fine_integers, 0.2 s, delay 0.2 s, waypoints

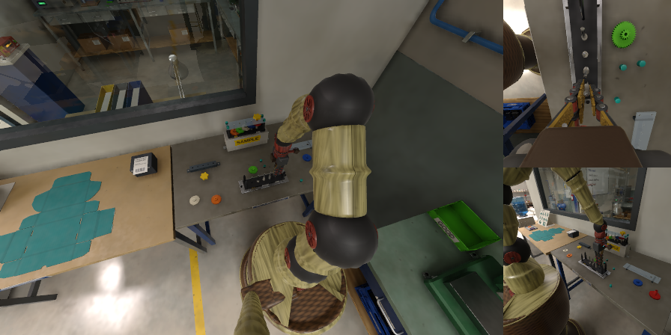R 468 -116 81, -1 0 -100, 100 -4 -1, 10. Base. Camera 43 169 891, 51 -17 -84, -31 -95 0
46783,-11589,8110,-22551,-21765,77,1020,0,0,0

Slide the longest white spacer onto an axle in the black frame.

46765,-11593,5661,-22631,-21893,6,0,55,35,0
